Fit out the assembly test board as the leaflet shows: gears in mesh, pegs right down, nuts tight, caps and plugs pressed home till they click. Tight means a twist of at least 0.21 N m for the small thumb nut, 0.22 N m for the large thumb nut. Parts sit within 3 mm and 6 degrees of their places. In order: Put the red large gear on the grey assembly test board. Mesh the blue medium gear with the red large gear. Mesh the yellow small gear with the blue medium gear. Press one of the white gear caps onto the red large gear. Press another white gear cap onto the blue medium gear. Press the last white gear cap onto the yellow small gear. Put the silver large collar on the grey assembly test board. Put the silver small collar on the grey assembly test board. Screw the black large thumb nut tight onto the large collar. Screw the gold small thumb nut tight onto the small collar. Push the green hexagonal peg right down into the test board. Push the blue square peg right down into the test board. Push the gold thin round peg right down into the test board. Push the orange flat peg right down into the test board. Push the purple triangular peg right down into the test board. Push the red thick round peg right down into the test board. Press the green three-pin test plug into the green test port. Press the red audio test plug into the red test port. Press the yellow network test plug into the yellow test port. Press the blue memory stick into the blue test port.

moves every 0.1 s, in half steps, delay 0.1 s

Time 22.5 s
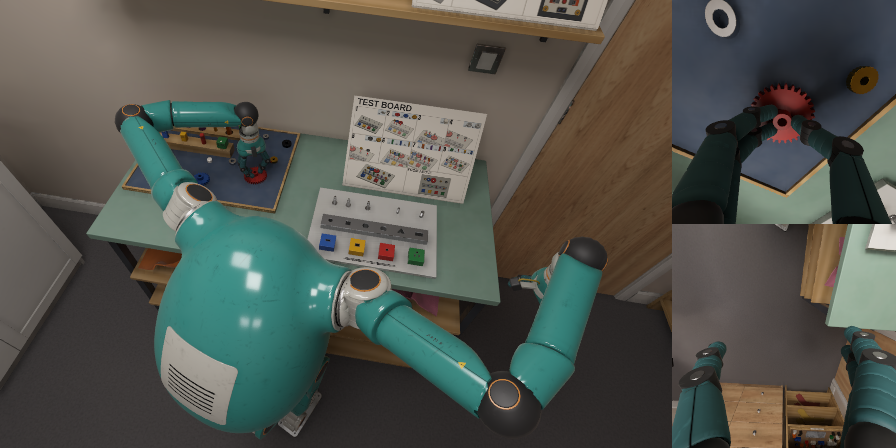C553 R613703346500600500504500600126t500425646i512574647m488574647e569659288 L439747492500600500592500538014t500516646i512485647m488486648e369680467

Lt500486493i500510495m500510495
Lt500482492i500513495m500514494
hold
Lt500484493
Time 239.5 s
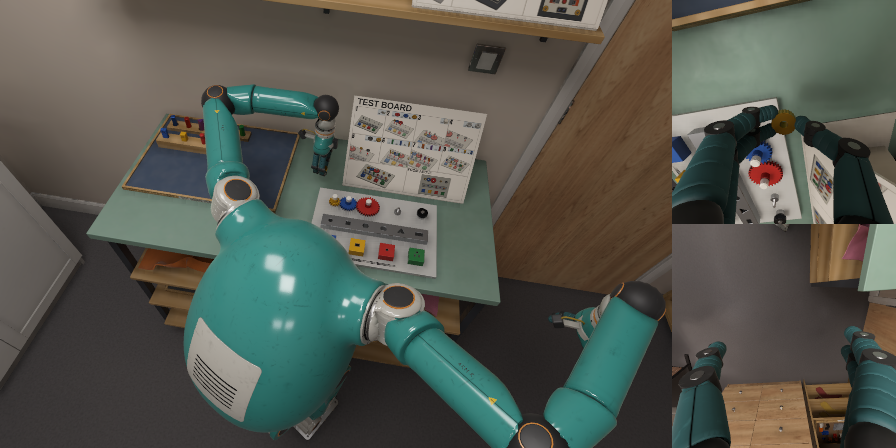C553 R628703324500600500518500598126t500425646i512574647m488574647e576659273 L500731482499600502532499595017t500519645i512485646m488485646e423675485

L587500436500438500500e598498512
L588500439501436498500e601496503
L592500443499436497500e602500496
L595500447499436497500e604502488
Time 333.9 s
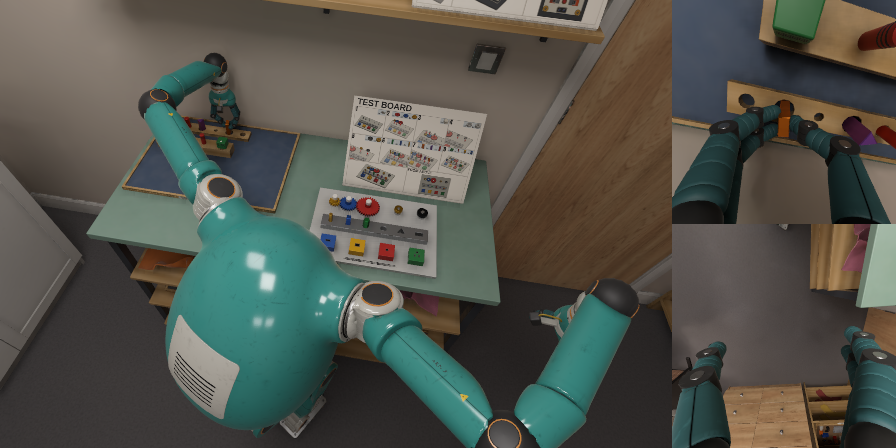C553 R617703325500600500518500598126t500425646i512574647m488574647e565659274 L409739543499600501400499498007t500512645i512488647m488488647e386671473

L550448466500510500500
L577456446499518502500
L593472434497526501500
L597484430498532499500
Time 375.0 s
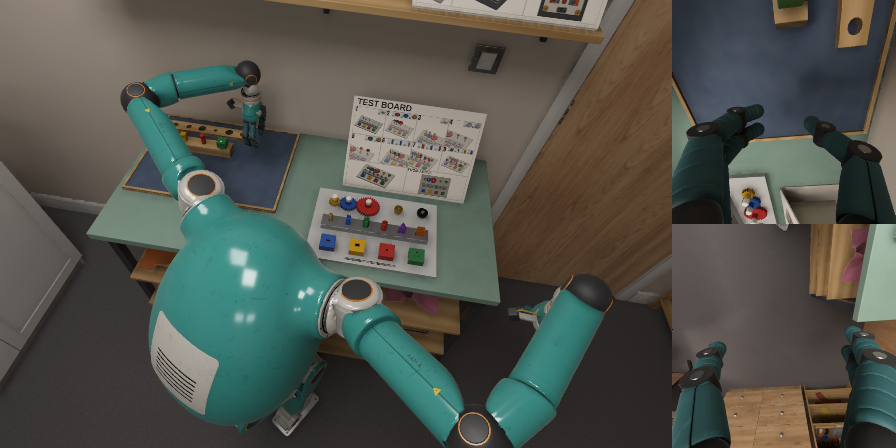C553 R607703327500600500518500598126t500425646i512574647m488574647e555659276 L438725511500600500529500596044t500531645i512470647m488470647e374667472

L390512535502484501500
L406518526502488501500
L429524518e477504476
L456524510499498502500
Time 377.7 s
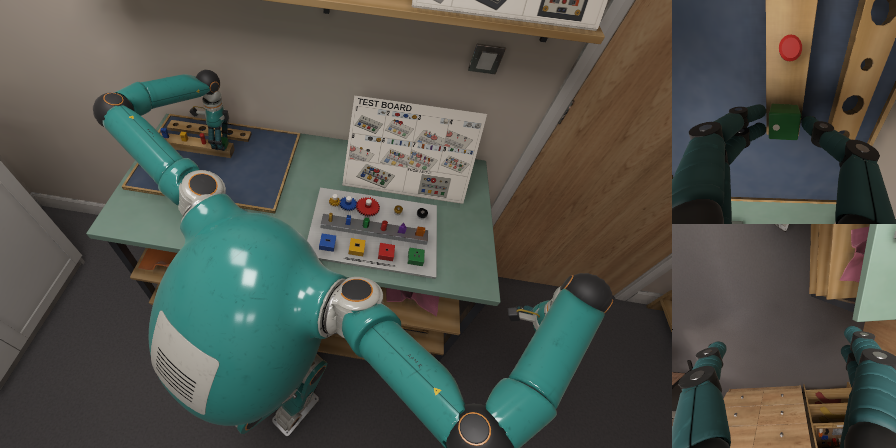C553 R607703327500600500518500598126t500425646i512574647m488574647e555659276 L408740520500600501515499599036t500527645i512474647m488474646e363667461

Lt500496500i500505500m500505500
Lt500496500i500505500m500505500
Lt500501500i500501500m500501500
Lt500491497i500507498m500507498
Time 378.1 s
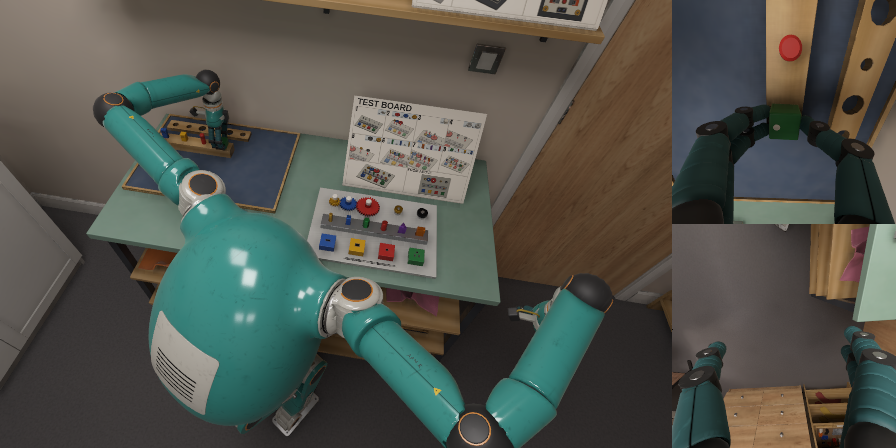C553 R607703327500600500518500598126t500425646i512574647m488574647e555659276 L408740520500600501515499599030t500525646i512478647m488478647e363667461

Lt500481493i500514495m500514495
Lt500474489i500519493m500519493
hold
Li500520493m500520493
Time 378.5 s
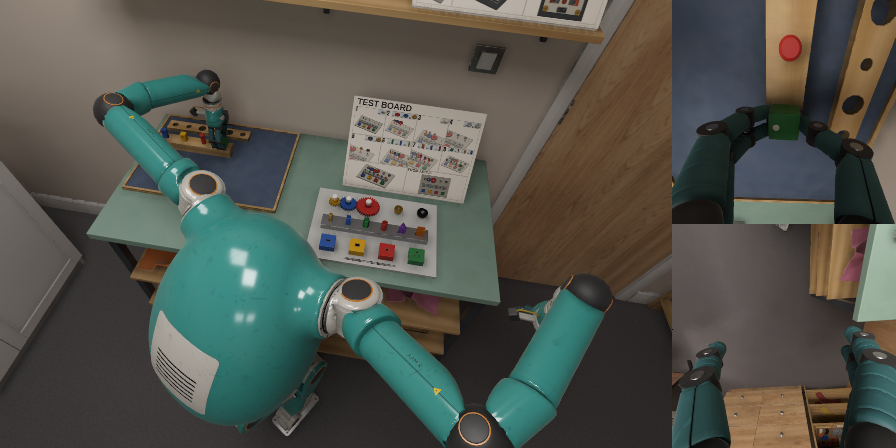C553 R607703327500600500518500598126t500425646i512574647m488574647e555659276 L408740520500600501515499599026t500522645i512479646m488479646e363667461

hold
hold
L500486500
L500470500
L505456498
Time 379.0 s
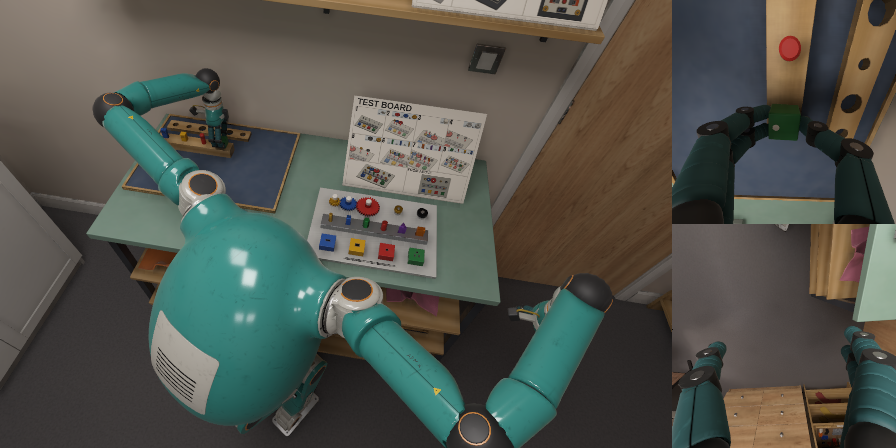C553 R607703327500600500518500598126t500425646i512574647m488574647e555659276 L408738520500600501515499599026t500522645i512479646m488479646e363667461

L516450495500504500500
L548450487500514500500
L583456477499526502500
L607468467501540503500
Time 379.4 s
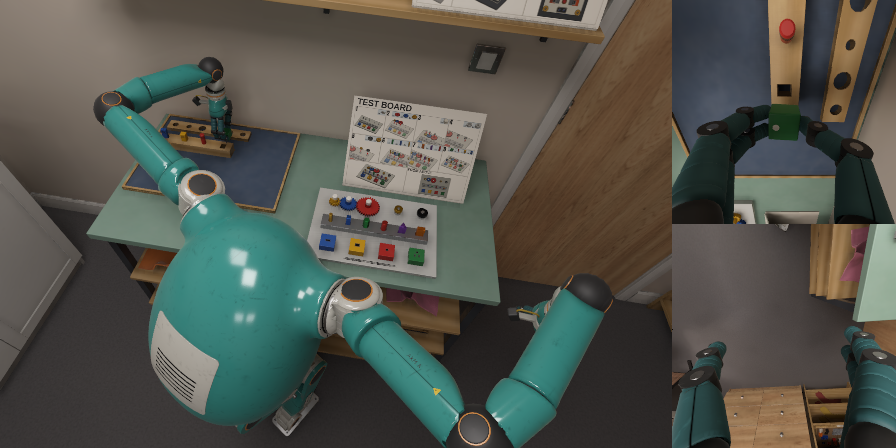C553 R607703327500600500518500598126t500425646i512574647m488574647e555659276 L415727518501600501522499597026t500522645i512479646m488479646e363666462

L615482460500554500500
L617492457500560500500
L616496454500562500500
L615498451500562500500
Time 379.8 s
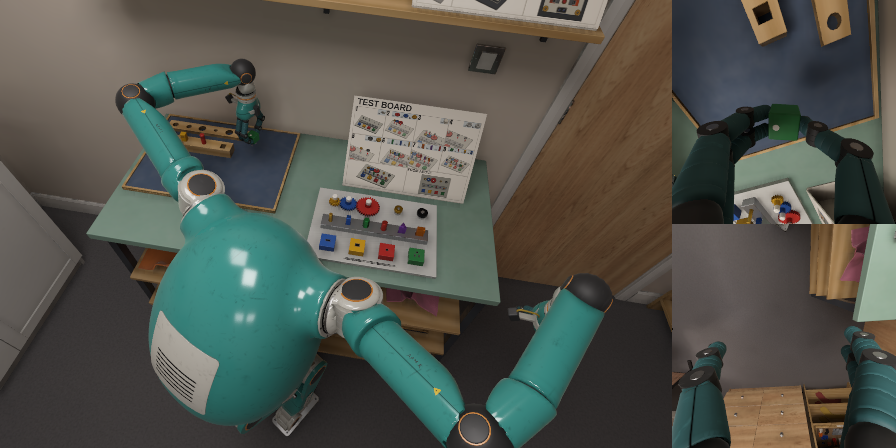C553 R607703327500600500518500598126t500425646i512574647m488574647e555659276 L441724509500600502560499580026t500522645i512479646m488479646e373667472

L613500448500562500500e575498546
L610500444500562500500e582496542
L611500442500562500500e588498539
L608500440500562500500e595498534
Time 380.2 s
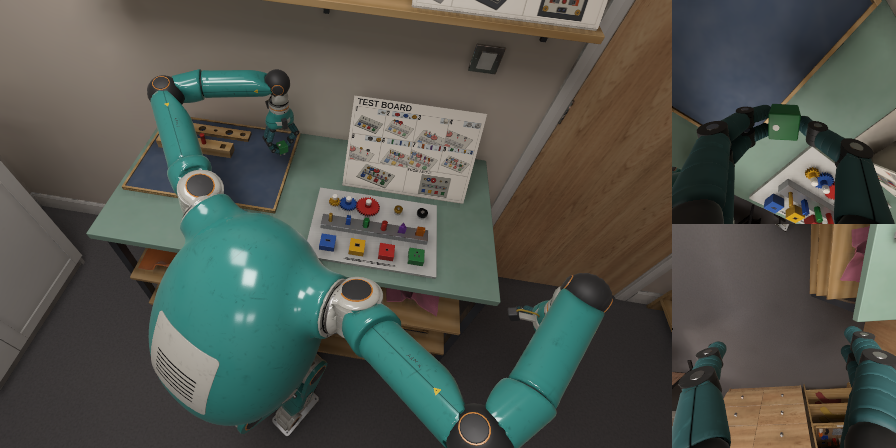C553 R607703327500600500518500598126t500425646i512574647m488574647e555659276 L466723497500600502590499544026t500522645i512479646m488479646e390667482

L607500438500562500500
L604500434498560499500
L604502431498560499500
L602500430500562500500e612500504
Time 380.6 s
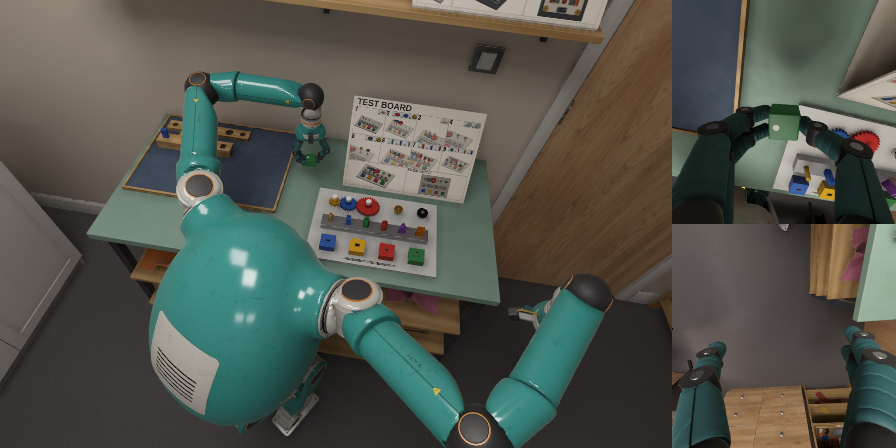C553 R607703327500600500518500598126t500425646i512574647m488574647e555659276 L490724483500600502600500497026t500522645i512479646m488479646e413667489

L601498427500562500500e612498495
L598500424500560500500e610502487
L598500421501560498500e610504478
L595500422500562500500e609502468
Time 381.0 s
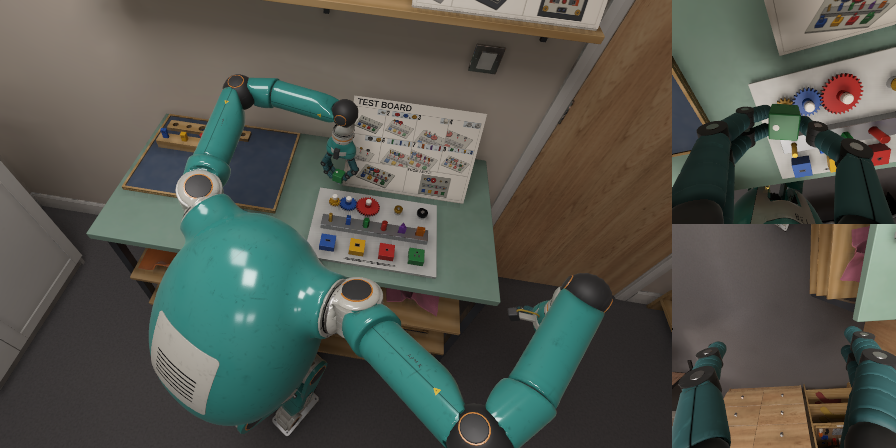C553 R607703327500600500518500598126t500425646i512574647m488574647e555660276 L515724465500600502584501446026t500522645i512479646m488479646e445668487

L593498421500562500500
L592502418500560500500
L590502415500560500500
L588500414501562498500
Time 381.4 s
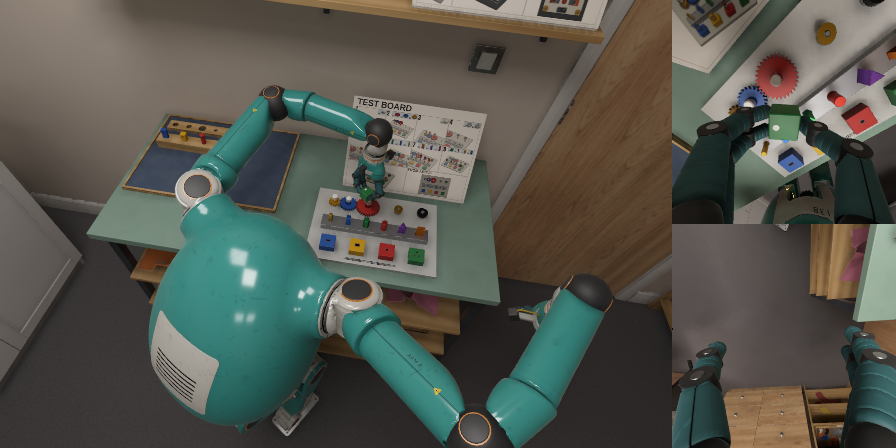C553 R607703327500600500518500598126t500425646i512574647m488574647e555659276 L536724446499600502550502414026t500522645i512479646m488479646e469669476

L588500414501562498500
L586502413500562500500
L586508410500560500500
L582516413500550500500
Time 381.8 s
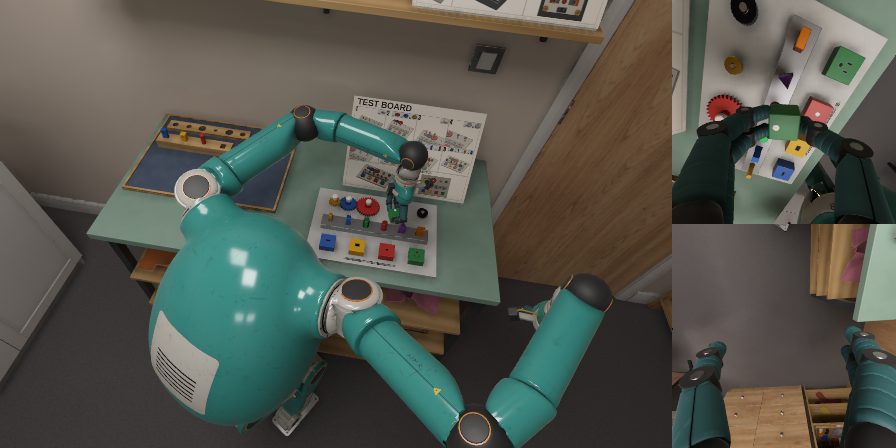C553 R607703327500600500518500598126t500425646i512574647m488574647e555659276 L553724429500600503511503401026t500522645i512479646m488479646e484671462

L575524416501540498500
L558532436501524498500
L538536459499510497500
L519530483499504497500
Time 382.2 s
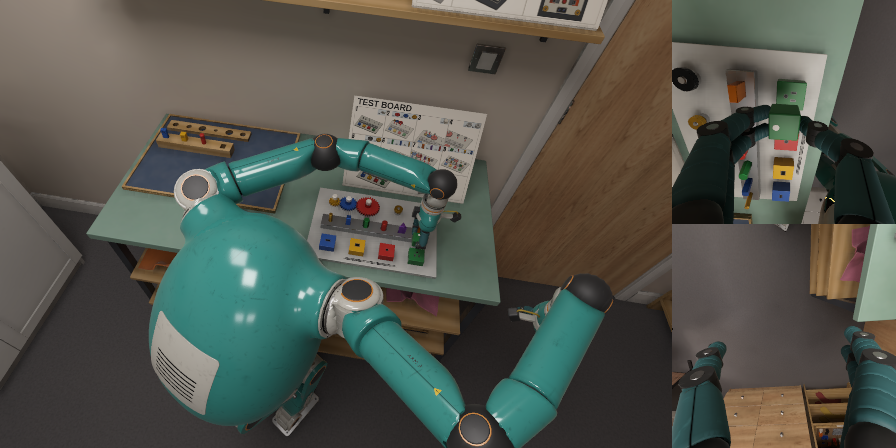C553 R608703327500600500518500598126t500425646i512574647m488574647e555659276 L569731412500600503485503401026t500522645i512479646m488479646e499676437

L506520497
L500510500
L500504500
hold
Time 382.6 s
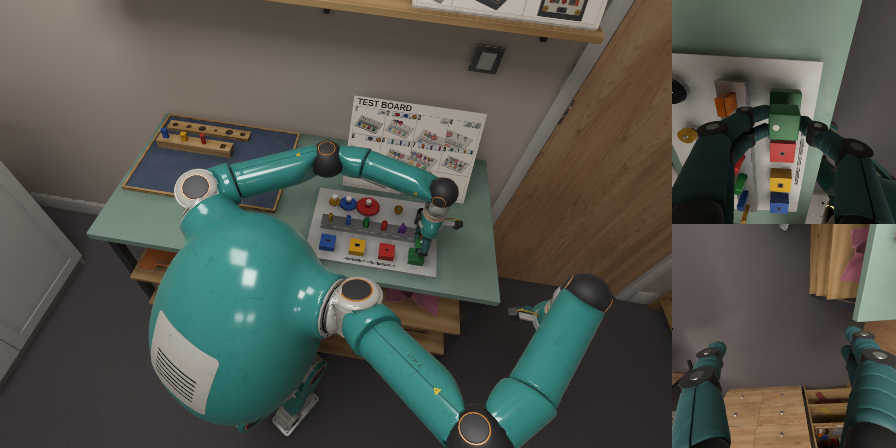C553 R607703327500600500518500598126t500425646i512574647m488574647e555659276 L569734412500600503484503401026t500522645i512479646m488479646e499678437

hold
L500500500
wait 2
L498504499
L498508499497498501500
L500510500
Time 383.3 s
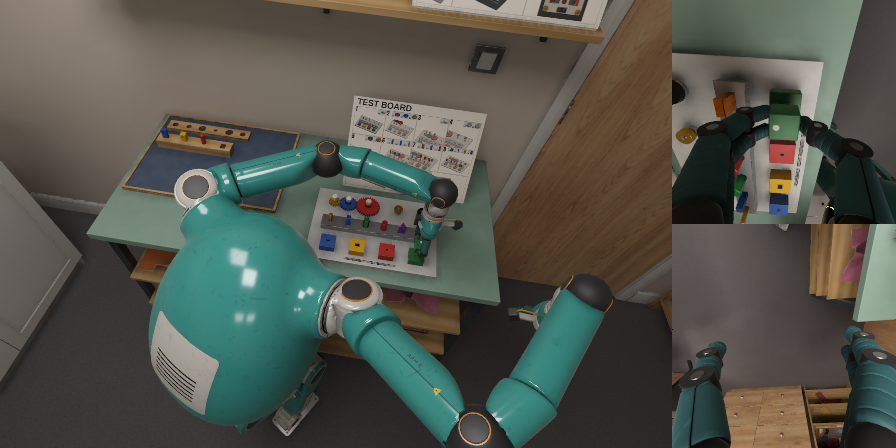C553 R607703327500600500518500598126t500425646i512574647m488574647e555659276 L569735412501600503484503401026t500522645i512479646m488479646e499678437

L500510500
L498512499
L500512500
L500508500
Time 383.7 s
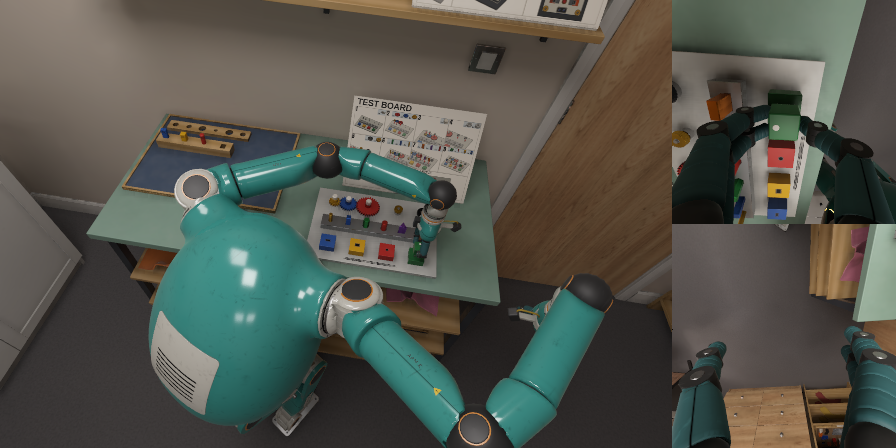C553 R607703327500600500518500598126t500425646i512574647m488574647e555659276 L569737412500600502485502401026t500522645i512479646m488479646e499680437

hold
hold
L500510500
L500518500
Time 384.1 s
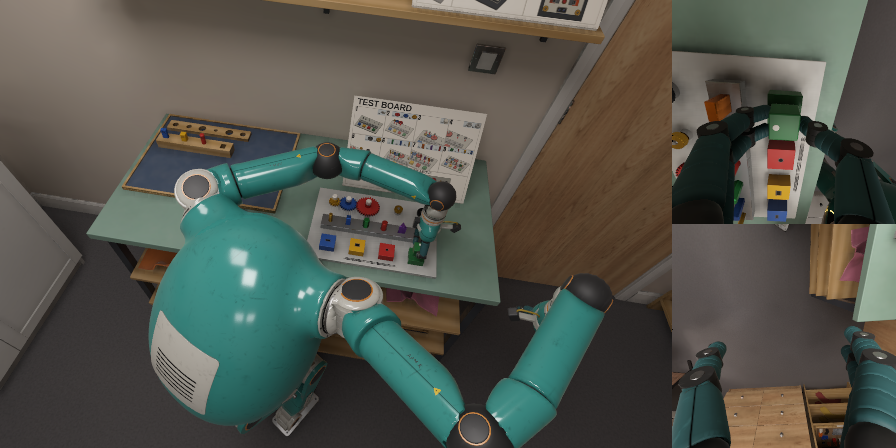C553 R607703327500600500518500598126t500425646i512574647m488574647e555659276 L569738412500600502485502401026t500522645i512479646m488479646e499680438

L500522500
L500526500
L500528500
L500532500
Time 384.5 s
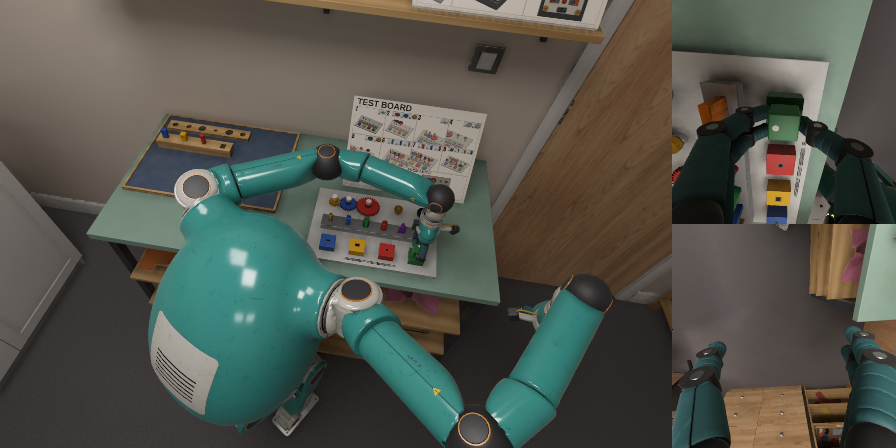C553 R607703327500600500518500598126t500425646i512574647m488574647e555659276 L569741412501600502485502401026t500521644i512479646m488479646e499682438

L500528500
L500522500
L500514500
L500506500
L500504500
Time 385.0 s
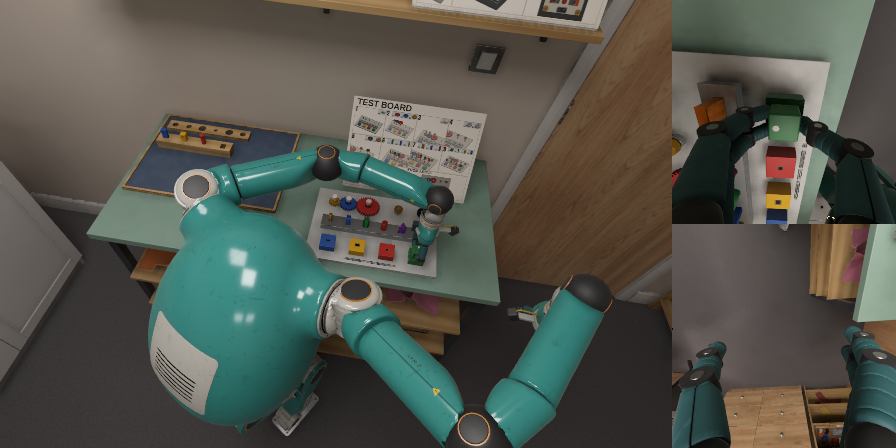C553 R607703327500600500518500598126t500425646i512574647m488574647e555659276 L569741412501600502485502401026t500522644i512479646m488479646e499682438

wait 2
Lt500488496i500510497m500510497
Lt500500499i500501500m500501500
Lt500501500i500499500m500499500
Lt500502500i500497500m500497500
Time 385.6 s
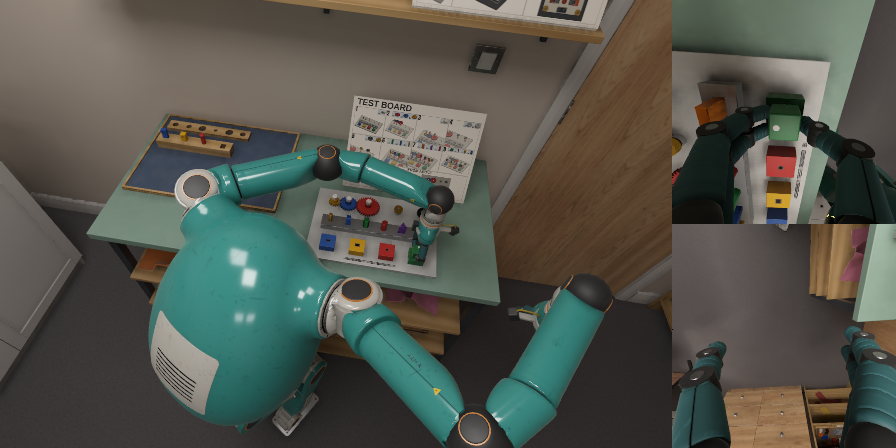C553 R607703327500600500518500598126t500425646i512574647m488574647e555659276 L569741412500600502485502401028t500524644i512478646m488478646e499682438

Lt500503500i500496500m500496500
Lt500506500i500493500m500493500
Lt500506501
Lt500504501
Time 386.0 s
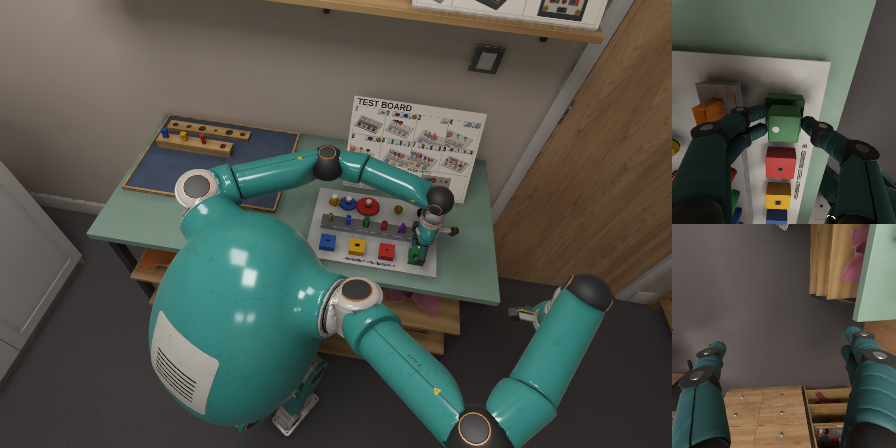C553 R607703327500600500518500598126t500425646i512574647m488574647e555659276 L569742412500600502485502401038t500528644i512473646m488472646e500682438

hold
hold
L500488500
L500468500
L492446511
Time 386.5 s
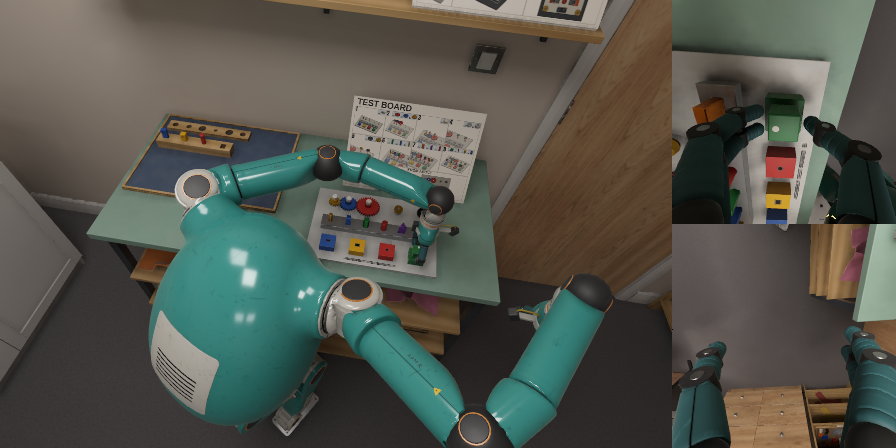C553 R607703327500600500518500598126t500425646i512574647m488574647e555659276 L569741412500600502485502401044t500531645i512470647m488470646e499682438

L475428530
L452430551
L429448575
L415470588
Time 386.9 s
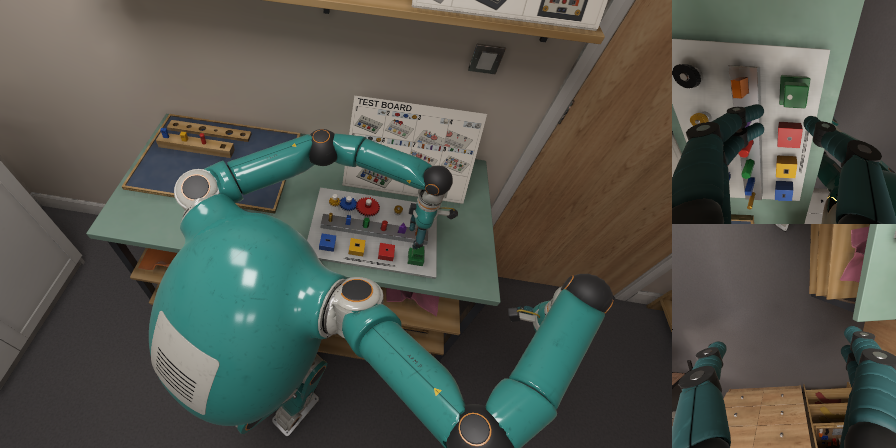C553 R608703327500600500518500598126t500425646i512574647m488574647e555659276 L563727418501600502485502401044t500531645i512470647m488470646e495674447

L408484593
L407494591
L407498591e406496585
L407502591e403494573
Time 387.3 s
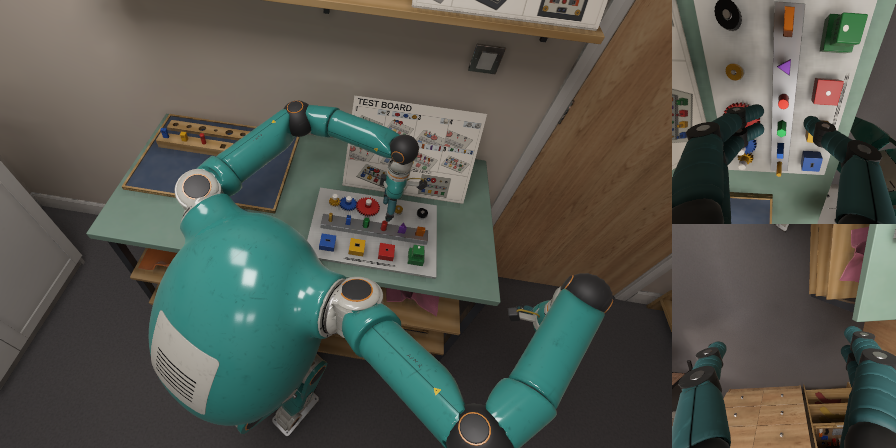C553 R607703327500600500518500598126t500425646i512574647m488574647e555659276 L544722438501600502485502401044t500531645i512470647m488470646e477671470

L406502590
L405500587
L403500586
L402500583499500502500
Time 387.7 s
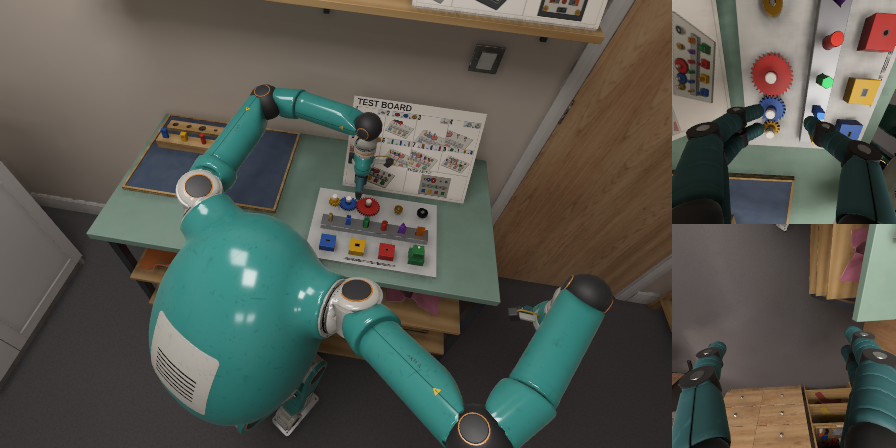C553 R607703327500600500518500598126t500425646i512574647m488574647e555660276 L520722460501600502485502401044t500531645i512470647m488470646e447672487

L401502581
L400500580
L396500578e383494505
L395500575
